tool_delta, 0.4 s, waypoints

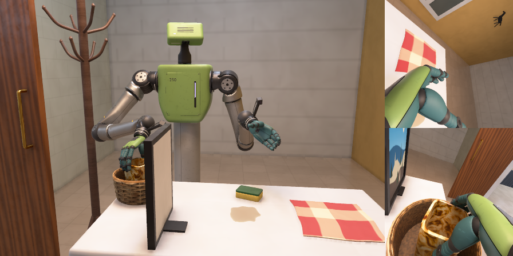R -224 385 1147, 12 93 -36, -52 -25 -81, 89, tips 14 -9 124, 21 99 125, 3 92 126, -13 91 122, -28 89 109. L 269 239 1110, -33 -6 -94, -85 -43 32, 96, tips 15 12 123, 21 -106 124, 4 -106 125, -13 -107 122, -28 -104 102. Camera 1305, 0 19 98, 100 1 0

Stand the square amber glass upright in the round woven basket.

R501501500500500500504t500497498i500502500m500503500r500502500l500502499 L500500500
